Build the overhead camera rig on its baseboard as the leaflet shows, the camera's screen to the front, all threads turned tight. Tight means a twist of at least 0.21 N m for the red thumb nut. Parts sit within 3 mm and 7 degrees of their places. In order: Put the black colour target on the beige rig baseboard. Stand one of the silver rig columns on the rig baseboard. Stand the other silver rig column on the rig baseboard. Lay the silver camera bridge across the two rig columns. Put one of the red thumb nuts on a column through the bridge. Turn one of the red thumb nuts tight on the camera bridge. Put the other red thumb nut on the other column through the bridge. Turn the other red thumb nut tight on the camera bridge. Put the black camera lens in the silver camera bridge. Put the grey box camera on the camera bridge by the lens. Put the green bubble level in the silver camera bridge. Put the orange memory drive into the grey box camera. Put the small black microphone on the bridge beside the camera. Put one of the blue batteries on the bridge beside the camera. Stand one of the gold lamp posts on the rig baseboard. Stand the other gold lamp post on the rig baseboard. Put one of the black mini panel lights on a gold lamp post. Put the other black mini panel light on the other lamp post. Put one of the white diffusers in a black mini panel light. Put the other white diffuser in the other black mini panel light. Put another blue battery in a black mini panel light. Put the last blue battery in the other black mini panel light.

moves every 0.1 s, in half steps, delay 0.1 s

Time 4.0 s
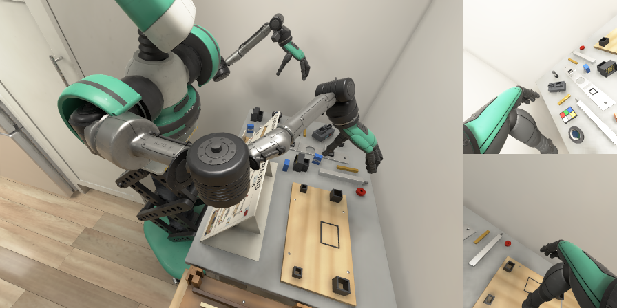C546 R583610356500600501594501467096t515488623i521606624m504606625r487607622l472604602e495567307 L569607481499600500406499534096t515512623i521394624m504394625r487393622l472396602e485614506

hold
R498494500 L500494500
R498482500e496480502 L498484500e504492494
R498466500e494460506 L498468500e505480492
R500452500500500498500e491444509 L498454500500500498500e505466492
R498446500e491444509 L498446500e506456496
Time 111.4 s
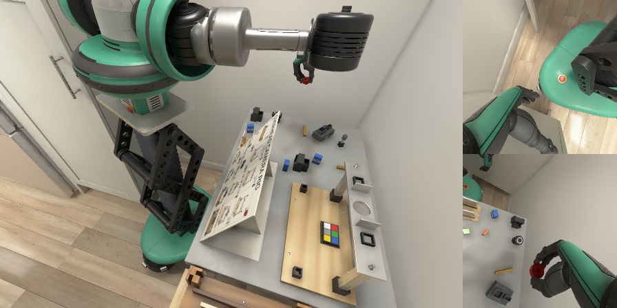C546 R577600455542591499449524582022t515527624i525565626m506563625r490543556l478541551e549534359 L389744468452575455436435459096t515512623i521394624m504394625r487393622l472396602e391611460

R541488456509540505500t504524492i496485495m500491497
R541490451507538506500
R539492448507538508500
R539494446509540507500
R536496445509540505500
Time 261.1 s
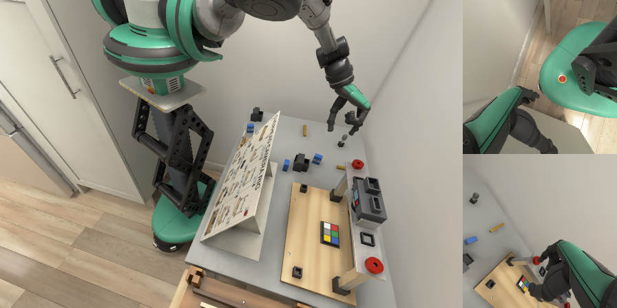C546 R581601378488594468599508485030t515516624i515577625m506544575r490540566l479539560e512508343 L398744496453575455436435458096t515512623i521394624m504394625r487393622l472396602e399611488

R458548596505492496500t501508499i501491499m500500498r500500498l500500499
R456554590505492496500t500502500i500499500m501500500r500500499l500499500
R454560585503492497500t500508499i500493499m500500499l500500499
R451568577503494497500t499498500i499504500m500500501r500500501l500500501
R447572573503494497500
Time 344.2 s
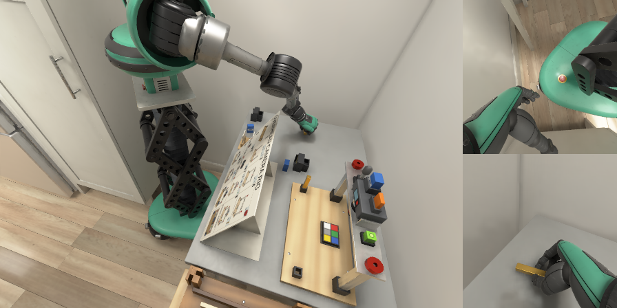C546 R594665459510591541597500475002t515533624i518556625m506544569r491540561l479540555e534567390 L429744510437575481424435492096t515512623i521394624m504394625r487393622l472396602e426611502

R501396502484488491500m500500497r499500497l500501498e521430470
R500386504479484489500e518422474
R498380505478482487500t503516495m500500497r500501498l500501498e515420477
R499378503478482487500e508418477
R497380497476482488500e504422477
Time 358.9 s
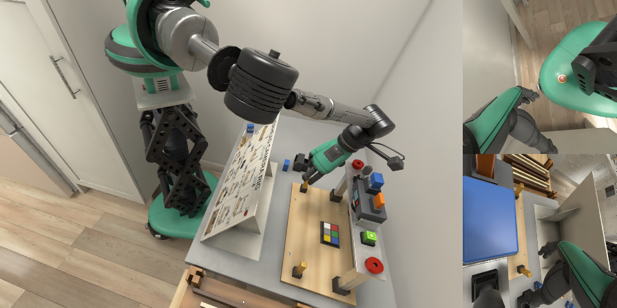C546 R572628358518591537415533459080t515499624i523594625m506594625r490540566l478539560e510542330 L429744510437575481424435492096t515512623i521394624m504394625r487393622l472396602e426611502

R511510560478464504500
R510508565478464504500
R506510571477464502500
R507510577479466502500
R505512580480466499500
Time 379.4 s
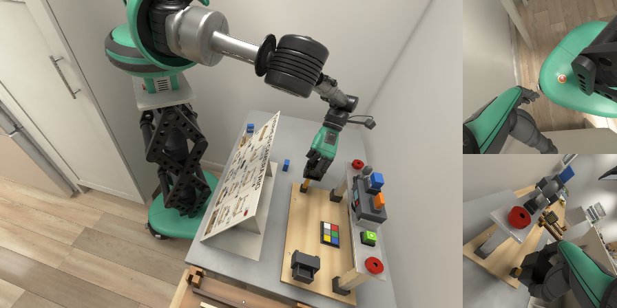C546 R571636370481598506470500405045t515515624i524574626m506574625r490542556l478542551e529544351 L429744510437575481424435492096t515512623i521394624m504394625r487393622l472396602e427611502

hold
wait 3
R498498501
hold
hold
hold
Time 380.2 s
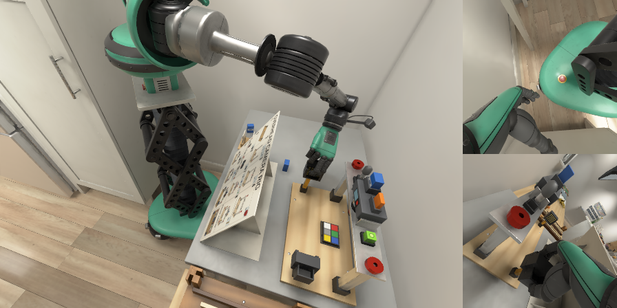C546 R571636370481598506470500405045t515515624i524574626m506574625r490542556l478542551e529544351 L429744510437575481424435492096t515512623i521394624m504394625r487393622l472396602e427611502

R497506503499498503500
R493514505
R491516504
R493510498
R495510498
R499512498
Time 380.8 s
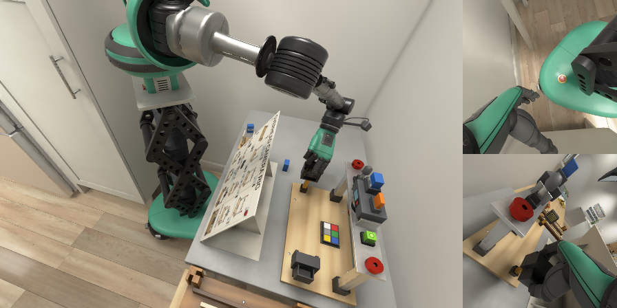C546 R570639371479598505471499404045t515515624i524574626m506574625r490542556l478542551e529545352 L429744510437575481424435492096t515512623i521394624m504394625r487393622l472396602e427611502

hold
hold
hold
hold
hold
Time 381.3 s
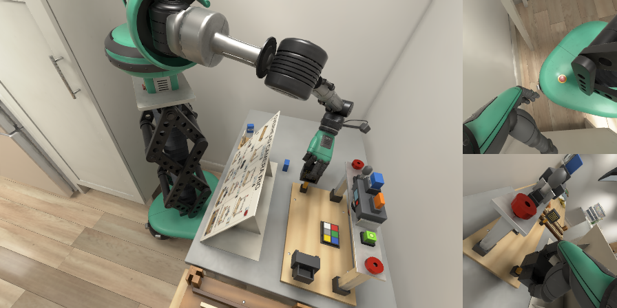C546 R570640370479598505471499404045t515515624i524574626m506574625r490542556l478542551e530546353 L429744510437575481424435492096t515512623i521394624m504394625r487393622l472396602e427611502

R500508500
R500516500
hold
hold
Rt501527494m500486495r500501500
R498500501
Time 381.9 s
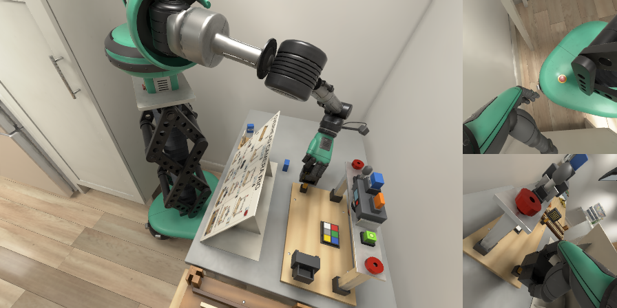C546 R570642370479598505471499404045t515515624i524574626m506574625r490542556l478542551e530547354 L429744510437575481424435492096t515512623i521394624m504394625r487393622l472396602e427611502

hold
hold
R500504500
R500508500
R500506500
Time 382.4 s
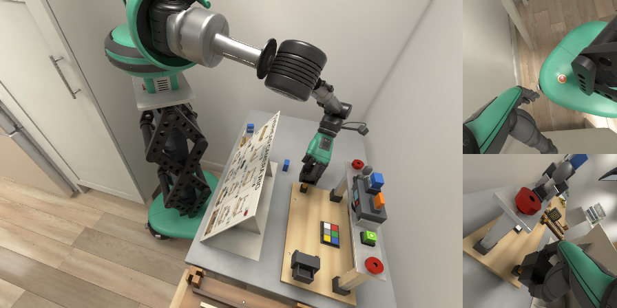C546 R570643370479598505471499404045t514515624i524574626m507574625r490543556l478542551e530547354 L429744510437575481424435492096t515512623i521394624m504394625r487393622l472396602e427611502

Rt501520497i499490498m499490497
Rt500507499i500497499m500496499
R500498500t500499500i500501500m500501500
Rt500499500i500502500
Rt500499500i500502500m500502500
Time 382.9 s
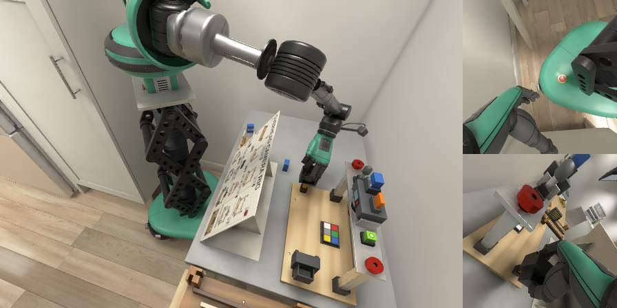C546 R570644370479598505471499404049t514512624i524576625m507576625r490543556l478542551e530547354 L429744510437575481424435492096t515512623i521394624m504394625r487393622l472396602e427611502

R500498500t500499500i500502500m500502500
Rt500496500i500506500m500507500r500499501l500499501
Rt501494500i500508500m500508500r500500503
R500496500t501497500r500499504l501498505
R500480500t501500500m499503500r500497504l501499503
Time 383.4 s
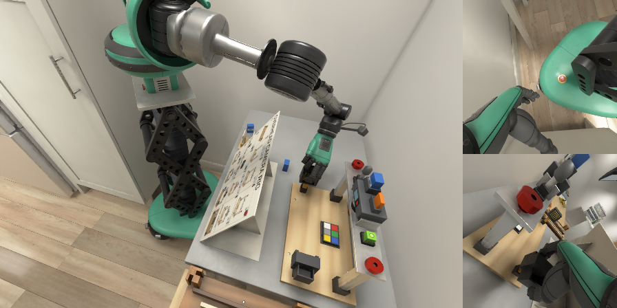C546 R570643370479598505471499404060t514508624i524583625m507583625r490543558l478541552e530547354 L429744510437575481424435492096t515512623i521394624m504394625r487393622l472396602e427611502

R500460500500502500500r500498506l501499506
R499438498500506500500l500499504
R498422501502512499500t500504500i500497500m500497500r500500505l500499504
R498406501503518497500t500509500i500491500m500492500
R497394499503524497500t500512500i500488500m500488500e479462469
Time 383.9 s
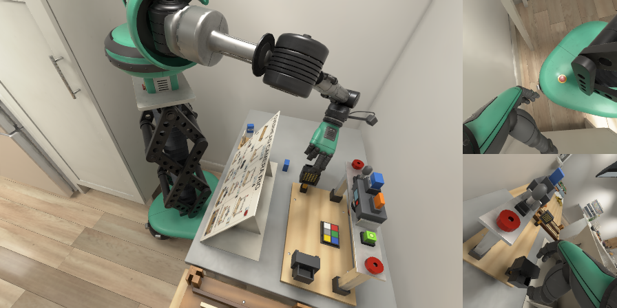C546 R570629371481598507465500406058t515511624i524583625m506583625r490540565l478539559e528543349 L429744510437575481424435492096t515512623i521394624m504394625r487393622l472396602e427611502

R497388499503528497500t500511500i500488500m500488500e480462471 Le495502498
R496388501503530497500t500510500m500489500
R489392511503532497500t500502500i500495500m500495500
R478396521502534495500t500503500i500496500m500496500
R466414539502538495500t500499500i500499500m500499500e483470485
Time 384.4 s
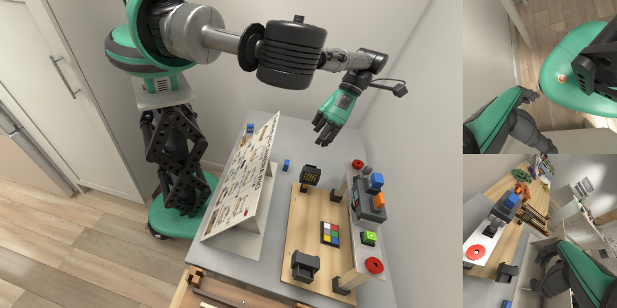C546 R569601372488598514443504418030t515524624i524569625m506568625r490540566l478539559e522534342 L429744510437575481424435492096t515512623i521394624m504394625r487393622l472396602e426611502

R452434553502538495500t500507498i499497499m500496498r500500499e487470488
R441456568503538497500t500502500i500499500m500499500r499500500e487480490 Le498500501
R434476578505538496500t500505499i499497499m500498499e490494491
R428490584505538496500t501510498i499494499m500495499r500500498l501501498e493498494
R427496587505538496500t500500501i500501500m500501500r501500500l501500500
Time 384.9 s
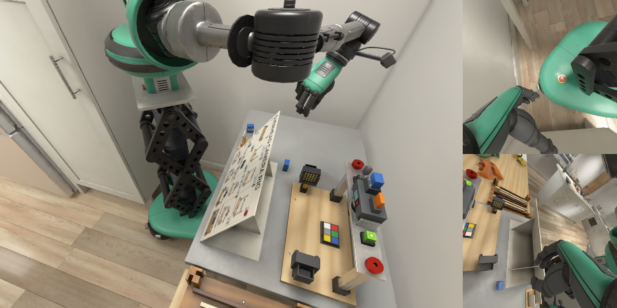C546 R555589388499598518420510441023t515528624i523566625m506565625r490540566l478539559e518529338 L429744510437575481424435492096t515512623i521394624m504394625r487393622l472396602e426611502

R425500588505536496500
R426502589505536496500i501504501r500500501
R426500589505536496500t500497500m500502501l500500501
R426500589505536496500
R424502590507536495500e513486516
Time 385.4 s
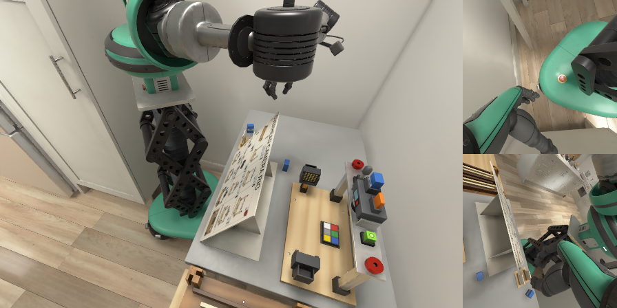C546 R537588410510598519406515470025t515527625i524567625m506567625r490540566l479539559e518529338 L429744510437575481424435492096t515512623i521394624m504394625r487393622l472396602e426611502

R424504590507536495500 Le503500501
R426512589507536495500
R429528586505538496500
R437552574505536496500
R449574561507534495500
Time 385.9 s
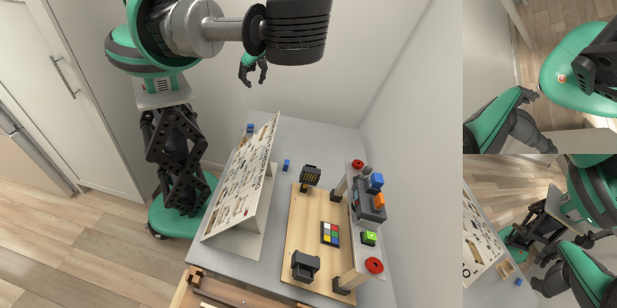C546 R518592431521596516402521501026t515527624i524567625m506567625r490540566l479539560e524526345 L429744510437575481424435492096t515512623i521394624m504394625r487393622l472396602e426611502

R465594542507528495500e524516534
R479606523505524496500e522524530
R491614510504518499500e518534525
R497616503504516499500e517544521
R498616501504514499500e512560515
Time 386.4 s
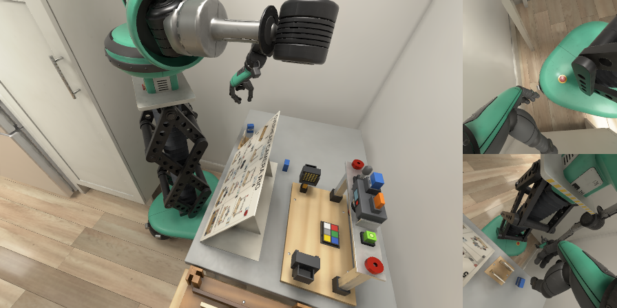C546 R512617439527595513406524523026t515527624i524567625m506567625r490540566l479539560e530530354 L429744510437575481424435492096t515512623i521394624m504394625r487393622l472396602e427611502

R497614499503514497500e509564518
R501604497503512497500e506560515
R503592497501508497500e501560508
R506572498502506499500 Le502500499
R506552498
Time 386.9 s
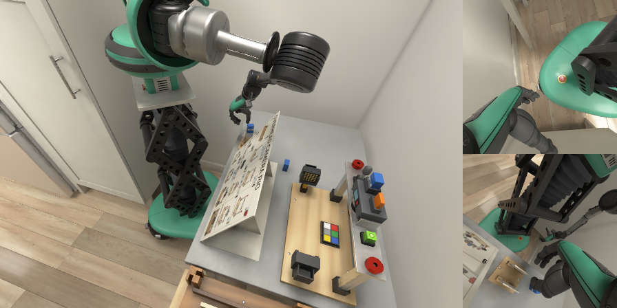C546 R513643438530595511409525532026t515527624i524567625m506567625r490540566l479539560e532545358 L429744510437575481424435492096t515512623i521394624m504394625r487393622l472396602e426611502

R506528498
hold
hold
hold
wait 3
R499516496t500505500i500495500m500495500
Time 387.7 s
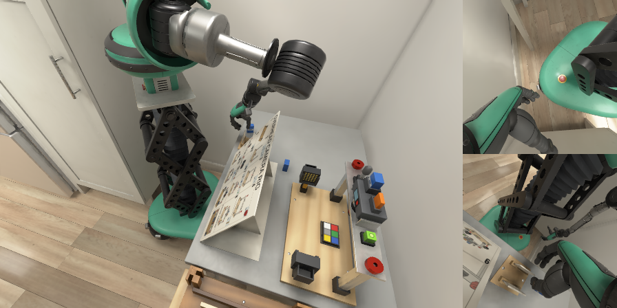C546 R513648438530595512409525534026t515527624i524567625m506567625r490540566l479539560e532549359 L429744510437575481424435492096t515512623i521394624m504394625r487393622l472396602e426611502

R497534493503502501500
R501544491i500495500m500495500
R506540493503500501500t500504500i500495500m500495500
R505524496t500503500i500495500m500495500
R502508499t500503500i500495500m500495500
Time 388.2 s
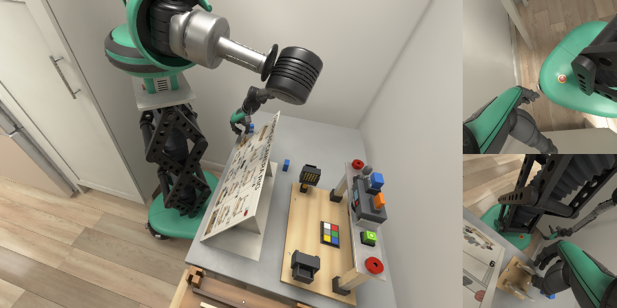C546 R514655437530595512409524535015t515532624i524561625m506561626r490540566l479539560e532553360 L429744510437575481424435492096t515512623i521394624m504394625r487393622l472396602e426611502

Rt500504500i500495500m500494500
Ri500495500m500494500
Rt500504500i500494500m500494500
Rt500504500
Rt500503499i499498499m500498499
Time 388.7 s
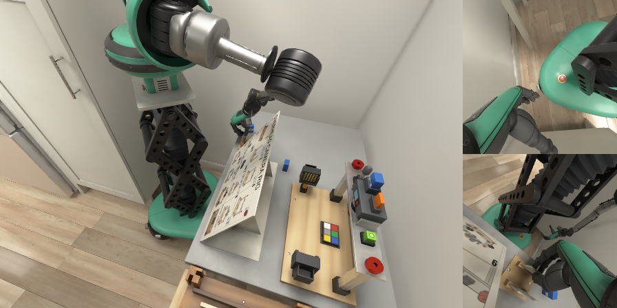C546 R514657437530595513409524534003t515536624i524554626m506553626r490540566l479539560e532553360 L429744510437575481424435492096t515512623i521394624m504394625r487393622l472396602e426611502

R500500500t501510496i498497498m500496497r500500498l500500498
Rt501516494i498494497m499493496r500500497
Rt502517494i498493497m499492496l501500497
Ri498492497m499491495r500500497l501501497
Rr500500497
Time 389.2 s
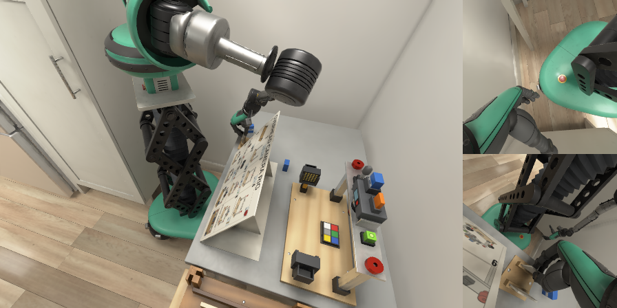C546 R514657437530595513409524534000t515538624i523552625m506552625r490540563l479539558e532553360 L429744510437575481424435492096t515512623i521394624m504394625r487393622l472396602e426611502

R500496500l500500498
R500480500i499493497r500500497l500500498
R500460500
R500442500m499492496r500501497l500501498
R500430500
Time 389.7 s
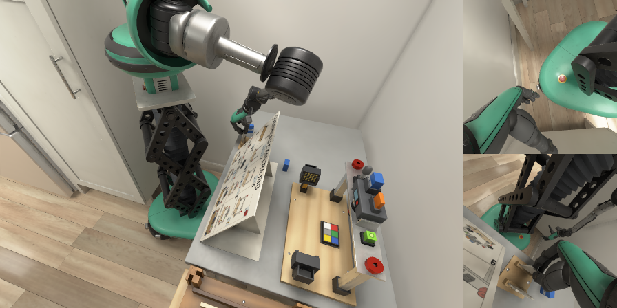C546 R514653437530595513409524534000t515538624i524552625m507552625r490540559l479540554e531552358 L429744510437575481424435492096t515512623i521394624m504394625r487393622l472396602e426611502

R500414500e492458475
R501402502t501514495r500501498l500501498
R504392505500502500500
R506388509503502501500
R515388518504502500500r499502499
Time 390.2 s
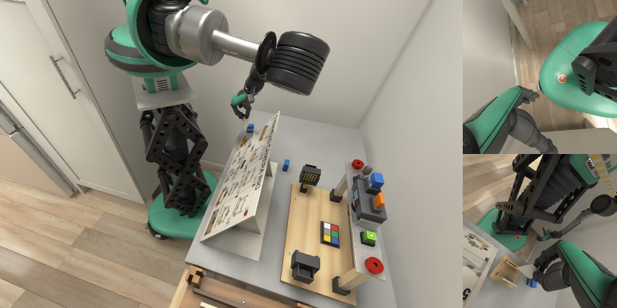C546 R514630437530594513409524535000t515539624i524552625m506552625r490541557l478541551e529542351 L429744510437575481424435492096t515512623i521394624m504394625r487393622l472396602e427611502

R528396528507504502500
R551416542514510503500e500474500
R572436551520514503500e502482506
R591448540523522504500
R600454519523526508500
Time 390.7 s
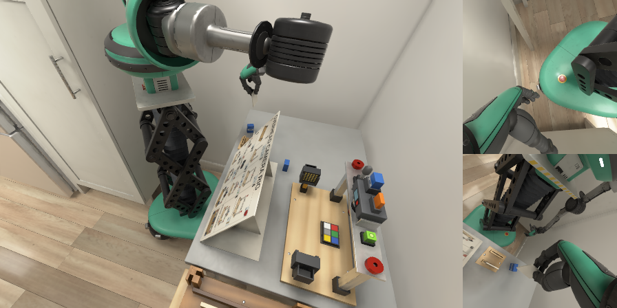C546 R524607445530593521411519542000t515539624i524552625m506552625r490543556l478542551e527535348 L429744510437575481424435492096t515512623i521394624m504394625r487393622l472396602e427611502

R601464490521532509500
R600474465519534510500
R593484442515534511500
R585492426511534511500
R574498415508534510500
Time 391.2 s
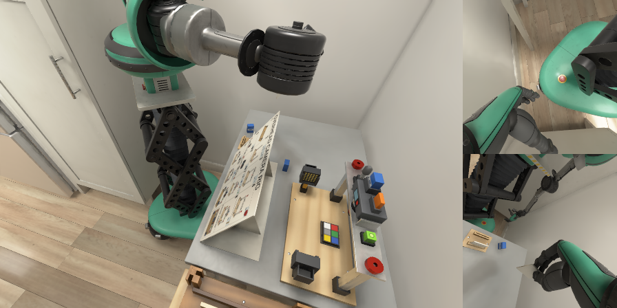C546 R551598440528592528428501569000t515539624i524552625m506552625r490543556l478542551e519538338 L429744510437575481424435492096t515512623i521394624m504394625r487393622l472396602e427611502

R564504406506532510500
R555508399504532511500
R547510396504530509500
R537512393501528508500
R530512391499528509500
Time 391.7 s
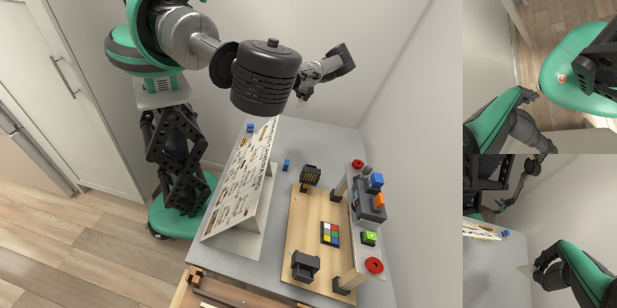C546 R565599418528593525448492585000t515539624i524552625m506552625r490543556l478542551e510539330 L429744510437575481424435492096t515512623i521394624m504394625r487393622l472396602e427611502

R522512391499528509500
R516512388499526509500
R510510389498526507500
R506508388497524508500
R499504387497524508500e450506481
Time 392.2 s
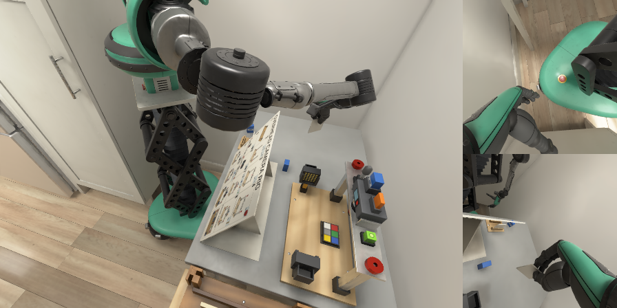C546 R571602389526595519470489595000t515539624i524552625m506552625r490543556l478542551e497540322 L429744510437575481424435492096t515512623i521394624m504394625r487393622l472396602e427611502

R494502386497524508500e448510482
R488500387496524506500e446510483
R482498389496522506500 Le507498502
R478492390493522505500
R477490391493522505500
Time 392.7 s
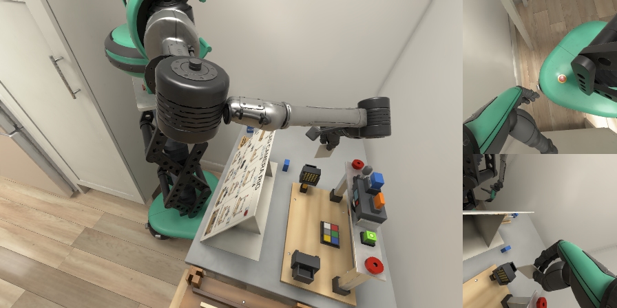C546 R568603357523597510493491599000t515539624i524552625m506552625r490543556l478542551e481541317 L429744510437575481424435492096t515512623i521394624m504394625r487393622l472396602e426611502

R470486391493522505500
R467482393493522505500e453504495
R464476396493520505500
R462472399493520503500
R459468400493520503500
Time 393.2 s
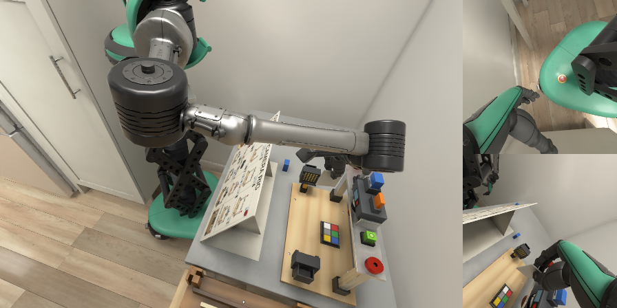C546 R561599332521598502511496599000t515539624i524552625m506552625r490543556l478542551e471542315 L429744510437575481424435492096t515512623i521394624m504394625r487393622l472396602e426611502

R455470402491520504500
R454488404491518504500e466500501
R458516409493518503500
R470556434494512502500
R483588462496508501500
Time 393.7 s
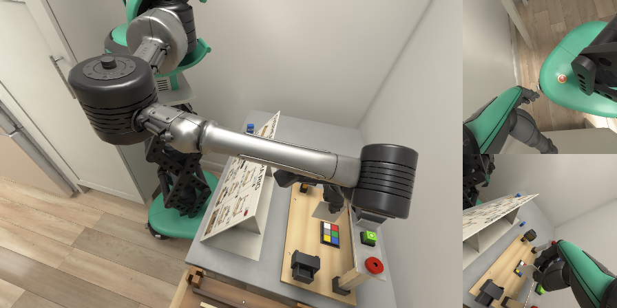C546 R549596305519598491529503596000t515539624i524552625m506552625r490543556l478542551e461541315 L429744510437575481424435492096t515512623i521394624m504394625r487393622l472396602e426611502

R494598485e509520501
R499590496e513524501
R501570502
R501550502
R499528503
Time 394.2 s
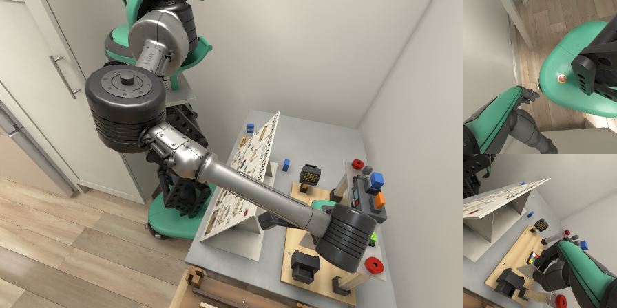C546 R548617301518598490531504595000t515539624i524552625m506552625r490543556l478542551e464545315 L429744510437575481424435492096t515512623i521394624m504394625r487393622l472396602e426611502

hold
R500500500
hold
hold
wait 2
R499502498503498497500
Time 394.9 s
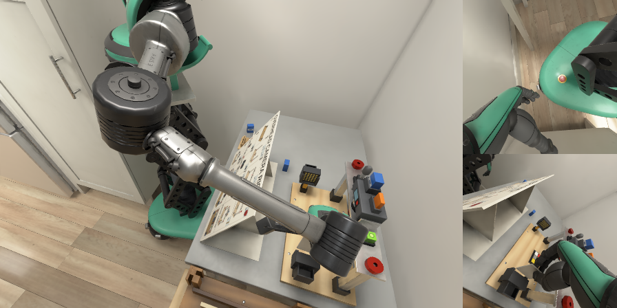C546 R548621301518598490531504595000t515539624i524552625m506552625r490543556l478542551e465545315 L429744510437575481424435492096t515512623i521394624m504394625r487393622l472396602e426611502

R501508497507496495500
R502512495509494494500
R502516495507496495500
R502516493504498499500
R500516496
